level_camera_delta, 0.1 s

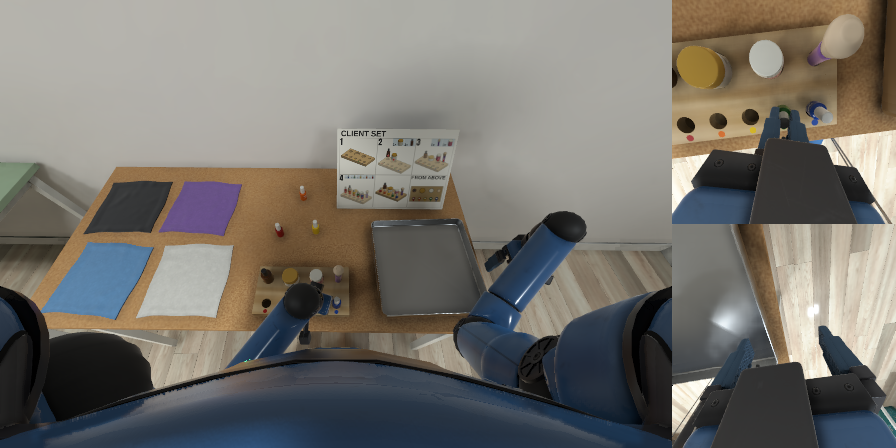R 512 710 295, 0 100 0, 100 0 0, 94. L -53 757 209, 9 96 27, 95 0 -31, 15. Base. Head 0 58. Camera 827, 0 85 53, 100 0 0

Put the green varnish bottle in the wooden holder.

R500500500 L500500500500500500519 B500500500 E500500
